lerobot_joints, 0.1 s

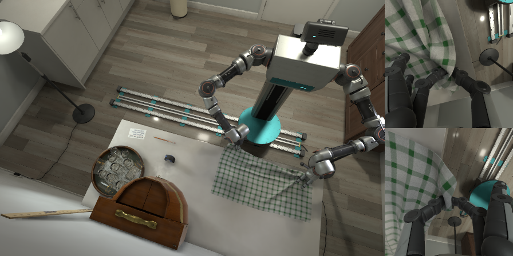R joints 79 43 -105 96 -103 67 36, 509 -224 818, 4 0 -100, -94 -34 -4, 0, tips 0 -13 143, 23 86 142, 0 4 141, -23 87 141. L joints 72 44 -95 100 73 -75 34, 588 271 824, 0 0 -100, -91 42 0, 0, tips 0 11 145, 23 -77 145, 0 -6 148, -23 -77 145. Torso joints 726. Base. Camera 1069 -324 2272, -37 -15 -92, -31 95 -3
{"right_j1.pos": 79.1, "right_j2.pos": 43.3, "right_j3.pos": -105.4, "right_j4.pos": 95.5, "right_j5.pos": -102.7, "right_j6.pos": 66.9, "right_j7.pos": 36.4, "right_grip.pos": 0, "right_thumb_x.pos": 0.0, "right_thumb_y.pos": -13.0, "right_thumb_z.pos": 143.0, "right_index_x.pos": 23.0, "right_index_y.pos": 86.3, "right_index_z.pos": 141.8, "right_middle_x.pos": 0.0, "right_middle_y.pos": 4.3, "right_middle_z.pos": 140.9, "right_ring_x.pos": -23.0, "right_ring_y.pos": 86.9, "right_ring_z.pos": 141.4, "left_j1.pos": 71.7, "left_j2.pos": 43.8, "left_j3.pos": -95.0, "left_j4.pos": 100.4, "left_j5.pos": 73.3, "left_j6.pos": -75.1, "left_j7.pos": 34.3, "left_grip.pos": 0, "left_thumb_x.pos": 0.0, "left_thumb_y.pos": 11.3, "left_thumb_z.pos": 145.5, "left_index_x.pos": 23.0, "left_index_y.pos": -77.5, "left_index_z.pos": 144.8, "left_middle_x.pos": 0.0, "left_middle_y.pos": -6.0, "left_middle_z.pos": 148.2, "left_ring_x.pos": -23.0, "left_ring_y.pos": -77.3, "left_ring_z.pos": 145.2, "t1.pos": 726.5, "forward.pos": 0.0, "left.pos": 0.0, "turn_left.pos": 0.0}

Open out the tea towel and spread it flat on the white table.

{"right_j1.pos": 79.1, "right_j2.pos": 43.3, "right_j3.pos": -105.4, "right_j4.pos": 95.6, "right_j5.pos": -102.7, "right_j6.pos": 66.9, "right_j7.pos": 36.4, "right_grip.pos": 0, "right_thumb_x.pos": 0.0, "right_thumb_y.pos": 8.9, "right_thumb_z.pos": 131.1, "right_index_x.pos": 23.0, "right_index_y.pos": 89.4, "right_index_z.pos": 139.4, "right_middle_x.pos": 0.0, "right_middle_y.pos": -20.7, "right_middle_z.pos": 125.8, "right_ring_x.pos": -23.0, "right_ring_y.pos": 89.4, "right_ring_z.pos": 140.0, "left_j1.pos": 71.6, "left_j2.pos": 44.0, "left_j3.pos": -95.0, "left_j4.pos": 100.9, "left_j5.pos": 73.2, "left_j6.pos": -75.2, "left_j7.pos": 34.8, "left_grip.pos": 0, "left_thumb_x.pos": 0.0, "left_thumb_y.pos": -16.9, "left_thumb_z.pos": 128.9, "left_index_x.pos": 23.0, "left_index_y.pos": -78.1, "left_index_z.pos": 144.9, "left_middle_x.pos": 0.0, "left_middle_y.pos": 36.5, "left_middle_z.pos": 116.5, "left_ring_x.pos": -23.0, "left_ring_y.pos": -78.0, "left_ring_z.pos": 145.4, "t1.pos": 726.5, "forward.pos": 0.0, "left.pos": 0.2, "turn_left.pos": 0.0}
